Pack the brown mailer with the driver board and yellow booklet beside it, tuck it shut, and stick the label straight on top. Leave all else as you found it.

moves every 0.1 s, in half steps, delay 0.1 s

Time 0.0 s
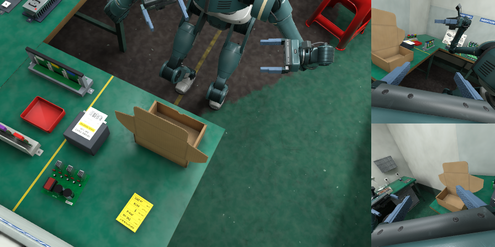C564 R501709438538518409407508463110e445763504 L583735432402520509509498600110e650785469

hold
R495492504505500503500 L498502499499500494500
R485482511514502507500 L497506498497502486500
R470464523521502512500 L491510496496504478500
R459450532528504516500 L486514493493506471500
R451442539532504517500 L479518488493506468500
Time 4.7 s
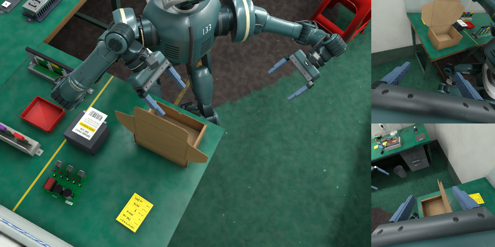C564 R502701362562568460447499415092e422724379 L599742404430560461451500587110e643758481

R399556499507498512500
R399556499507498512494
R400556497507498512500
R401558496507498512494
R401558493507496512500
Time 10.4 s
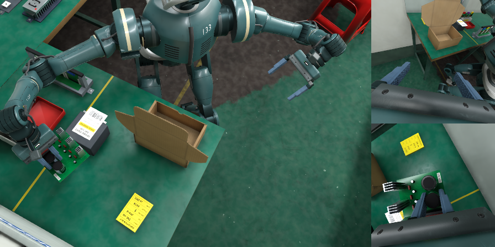C564 R416749333527594479431503428029e392739407 L599742404430560461451500587110e643758481

R555442583503522499500
R556448584503520499500
R557452583503518499500
R554460573501516498500e497484512
R550468565502512497500e494476513 Le499500502
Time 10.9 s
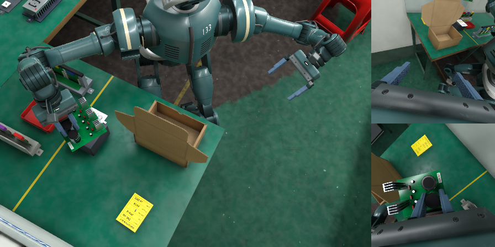C564 R429734354521594475418503443029e388735413 L599742404430560461451500587110e643758481

R548472562504510498500e497472512 Le500502500
R548474562503512499500e501474506
R550474561501514498500e503472502
R555476564501514498500e503468502
R566478569501518498500e510462490
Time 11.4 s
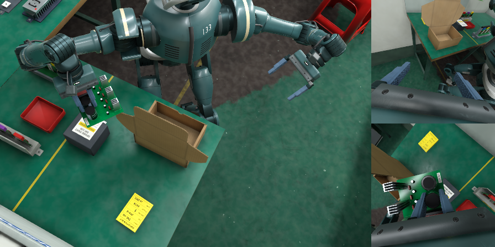C564 R442727370518594473412504453029e388728415 L599742404430560461451500587110e643758481

R579482573502524501500e519450476
R587490571502530501500e529440464
R591506558502534501500e539438454
R593522541500536500500e552436448
R591538523500538500500
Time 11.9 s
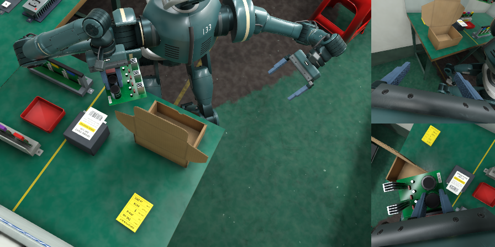C564 R461724387510595469403503475029e393715409 L599742404430560461451500587110e643758481

R587552504499538502500
R581564488499538502500
R576572474497538501500
R573578467498538499500
R572580462498536499500
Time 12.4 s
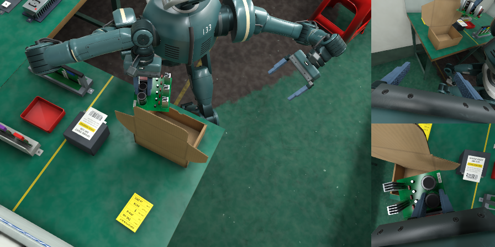C564 R482738388496594466400500510029e411702394 L599742404430560461451500587110e643758481

R571578464497536501500e589494447
R567574466496534499500e589498454
R558562472497528498500
R541544479499520497500
R525526488498512499500
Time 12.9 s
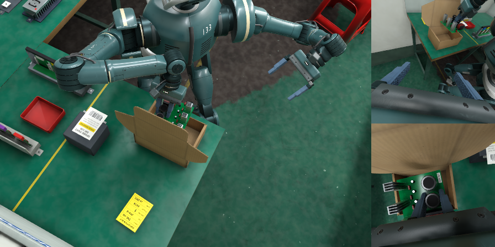C564 R498757379484593466408499540029e433701381 L599742404430560461451500587110e643758481

R513510495498504499500
hold
hold
hold
R495520487
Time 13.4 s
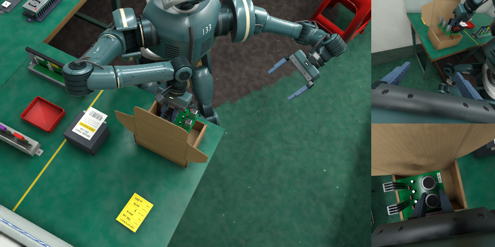C564 R501761377483593466410500544029e437702379 L599742404430560461451500587110e643758481

R490544476
R486568474
R491578482500498500500
R494582491
R498580499
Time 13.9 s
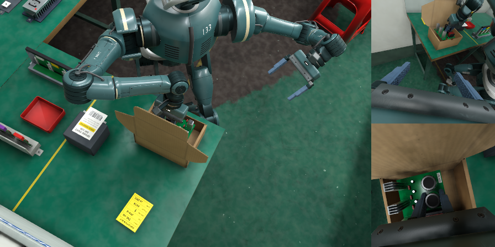C564 R499776372483593466410499544029e435710377 L599742404430560461451500587110e643758481

R500566500e508530488
R502548501e506518492
R502530501
R500522500
R500514500
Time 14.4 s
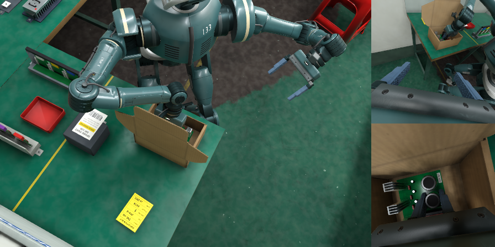C564 R499790372483593466410499543029e437717374 L599742404430560461451500587110e643758481

R500508500501500498517
R500504500
hold
hold
hold
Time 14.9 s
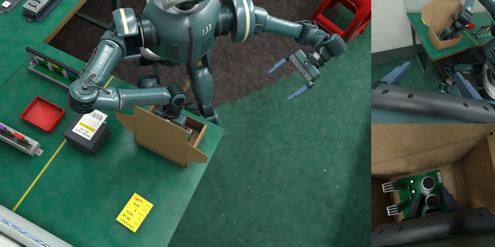C564 R499791372484593467410500543046e437719374 L599742404430560461451500587110e643758481

R499492502
R500480500
R500454500
R499430502498500499506
R492408512
R484398523499502502508e479442527
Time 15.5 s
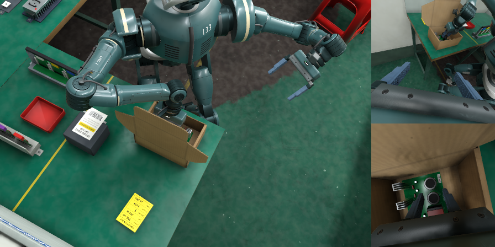C564 R498783372484593466410500543049e435715375 L599742404430560461451500587110e643758481

R472398537499502502500
R465402548496504502506
R457406556
R457410560499504502506e465448544
R454410561499504502500e459438559
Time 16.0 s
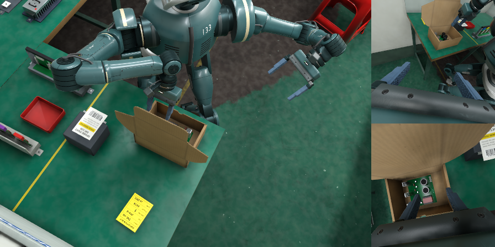C564 R491757382483592465411501545063e428701384 L599742404430560461451500587110e643758481

R452410557496506502506e456438572
R442414545e442454581
R430420528499504502506e427482579
R416436496500504500500e419524559
R408456464500504500506e419558537
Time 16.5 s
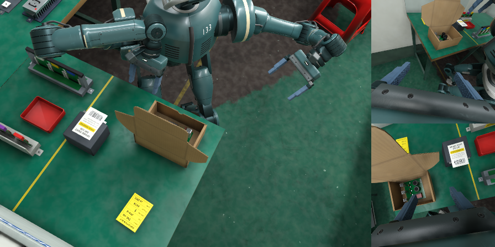C564 R477734395481591463412501548082e414689402 L599742404430560461451500587110e643758481

R411484435e430574525
R417504419501502503506e441570523
R424516409e453566519
R430524404502500501506e464560514
R436532403
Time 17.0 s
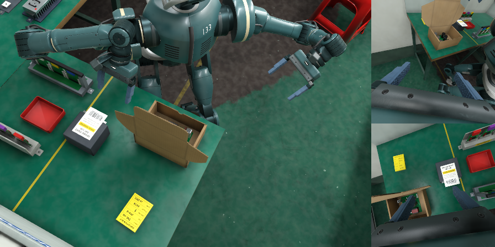C564 R456730380481591464413501550094e396706409 L599741404430560461451500587110e643758481

R439536401500500500506
R442538400
R446540398501500503500
R454544396502500501500
R463548395
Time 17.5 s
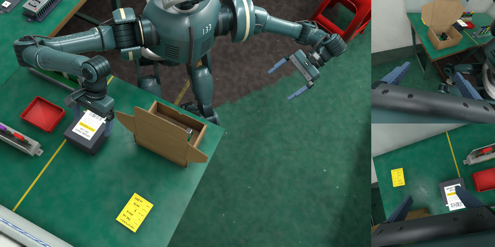C564 R440739355481592466413500549106e392717411 L599742404430560461451500587110e643758481

R473552394
R486558393499500502500e529488461
R508562396
R529562404500502500500
R554564418
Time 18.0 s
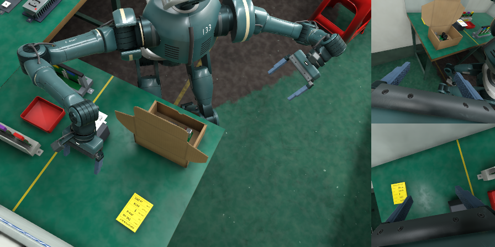C564 R435752329481593467413500549106e397716403 L599742404430560461451500587110e643758481

R573562431500502500500
R591560448499502502500
R600556459
R605554467500502500500
R604550469e585504447
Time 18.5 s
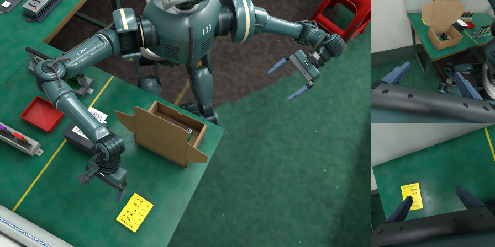C564 R454766313480593468414499551106e414715386 L599742404430560461451500587110e643758481

R598546470498502499500
R588542473
R566532482
R542520488500500500500
R519508494
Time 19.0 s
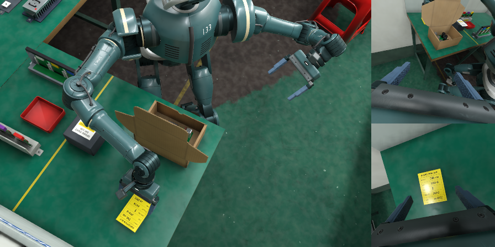C564 R478777306480593468415500552106e434718375 L599742404430560461451499587110e643758481

hold
R500500500
hold
R497504501
R489522498
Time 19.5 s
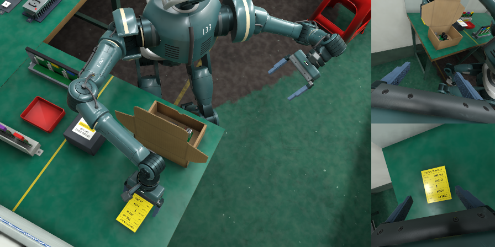C564 R480779305480593468415500552106e437718374 L599742404430560461451500587110e643758481

R481544492
R477560487
R477564484
R485550487
R492530490
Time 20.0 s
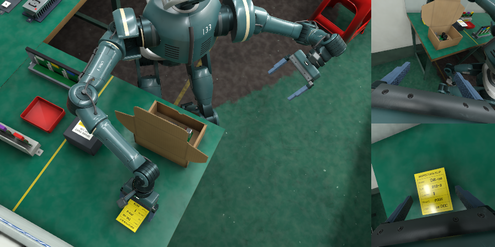C564 R475791303480593469415499552106e435724373 L599742404430560461451500587110e643758481

R499514494
R498512496500500500470
hold
hold
hold
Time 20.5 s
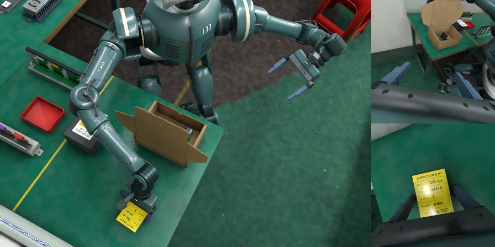C564 R475793302480593469415499552093e436726373 L599742405430560461451500587110e643758481

hold
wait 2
R501506498
R501496498
R501476498
R499448497498500499500
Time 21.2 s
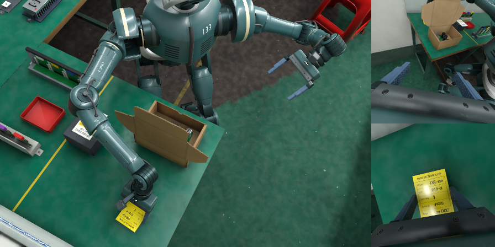C564 R475793302480593469415499552079e436726373 L599742404430560461451500587110e643758481

R497420498497498501500
R492404494496494499500e487454513
R488402492494490501500
R488410489493490503500
R492434490493492503500
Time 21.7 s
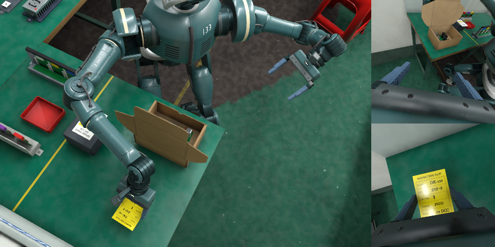C564 R473773300481592465413501549079e433717375 L599742404430560461451500587110e643758481

R497458491
R499482494499498502500
R501494498
hold
R500500500
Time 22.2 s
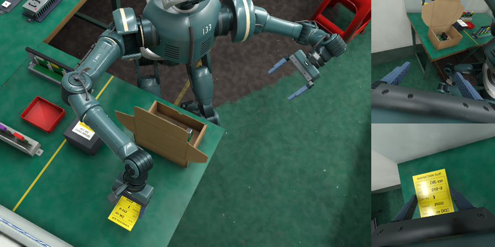C564 R472763299481590462411501546079e433713376 L599742404430560461451500587110e643758481

B499501499
B498503494
B496508483
B494514470
B491520457
B489525446
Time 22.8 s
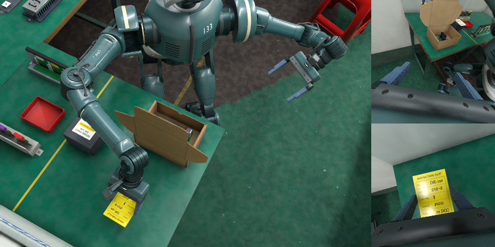C564 R467763303480591463413501550079e431713382 L598742403429560465455500589110e645758478

B487530437
B485534430
B484537424
B484538421
B484539419
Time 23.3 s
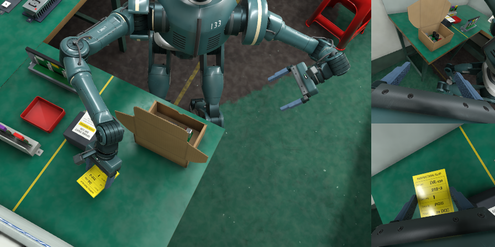C564 R443763327472590468427501568079e426713413 L594742395422560482477500597110e657758457

B484538420
B485537422
B486535427
B487531434
B488527443
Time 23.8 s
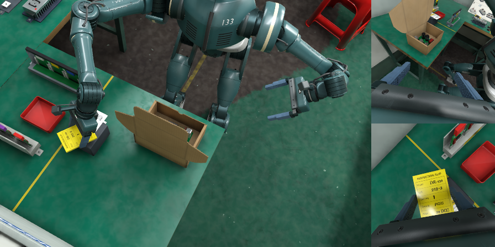C564 R422763363464590477449501586079e430713450 L586742386420560504505499600110e664758428

B490522453
B492517464
B495511477
B498504490
hold
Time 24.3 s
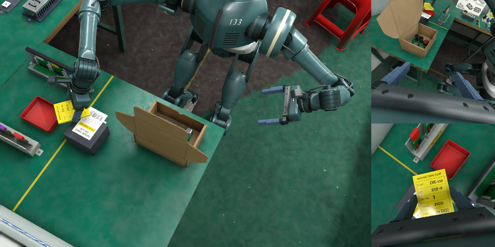C564 R416763386461590483463501593079e437713470 L581742382422560517521500598110e664758411

hold
hold
hold
hold
R528500509500496500500 L491504482498502499489
